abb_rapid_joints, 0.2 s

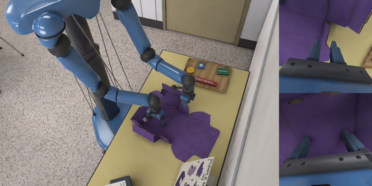R joints -30 14 70 0 -85 -70, 457 5 775, 0 0 -100, -99 -17 0, 92. L joints -3 21 75 0 -97 13, 561 185 859, -1 0 -100, -17 98 0, 29. Torso joints 742. Base. Camera 1016 -550 2189, -45 37 -81, 74 67 -11
T_ROB_R: MoveAbsJ [-30.3,14.4,70.2,0.1,-84.6,-69.6], vmax, fine, tool0;
T_ROB_R: g_MoveTo 92.4;
T_ROB_L: MoveAbsJ [-3.5,21.4,75.2,0.3,-97.2,13.5], vmax, fine, tool0;
T_ROB_L: g_MoveTo 28.9;
Set_torso [742.1];
Set_base [0.0,0.0,0.0];

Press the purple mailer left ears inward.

T_ROB_R: MoveAbsJ [-30.3,14.4,67.6,0.1,-82.0,-70.0], vmax, fine, tool0;
T_ROB_R: g_MoveTo 93.6;
T_ROB_L: MoveAbsJ [-3.4,21.8,74.4,0.4,-96.9,13.4], vmax, fine, tool0;
Set_torso [741.0];
Set_base [-0.1,0.0,0.0];
